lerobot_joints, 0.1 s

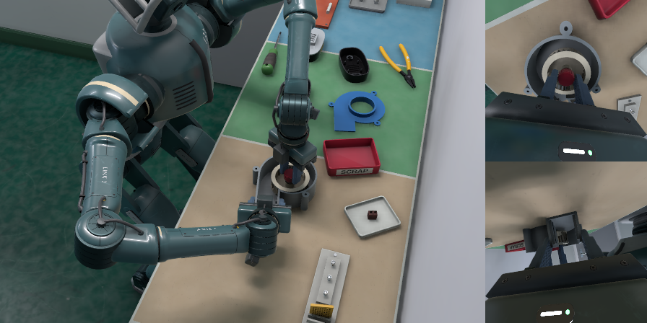R joints 97 62 -111 103 -32 65 -91, 388 -164 46, -28 77 -57, -94 -34 0, 55. L joints 127 -7 -125 88 -45 60 136, 405 -69 59, 0 1 -100, 92 -40 0, 31. Torso joints 255. Base. Camera 685 -856 1062, -30 58 -76, 90 44 -2
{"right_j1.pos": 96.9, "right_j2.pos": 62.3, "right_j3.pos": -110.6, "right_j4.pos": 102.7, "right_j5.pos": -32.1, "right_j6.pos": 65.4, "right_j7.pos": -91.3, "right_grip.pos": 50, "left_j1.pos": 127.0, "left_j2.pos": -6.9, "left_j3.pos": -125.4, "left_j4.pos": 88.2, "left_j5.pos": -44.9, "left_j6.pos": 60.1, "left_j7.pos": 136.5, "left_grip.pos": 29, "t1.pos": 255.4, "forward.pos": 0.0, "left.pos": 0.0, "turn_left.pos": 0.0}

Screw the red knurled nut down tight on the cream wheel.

{"right_j1.pos": 96.9, "right_j2.pos": 62.3, "right_j3.pos": -110.6, "right_j4.pos": 102.8, "right_j5.pos": -32.2, "right_j6.pos": 65.3, "right_j7.pos": -91.2, "right_grip.pos": 45, "left_j1.pos": 123.4, "left_j2.pos": -4.4, "left_j3.pos": -121.3, "left_j4.pos": 88.3, "left_j5.pos": -50.6, "left_j6.pos": 63.3, "left_j7.pos": 114.1, "left_grip.pos": 25, "t1.pos": 255.4, "forward.pos": -0.1, "left.pos": 0.0, "turn_left.pos": 0.0}
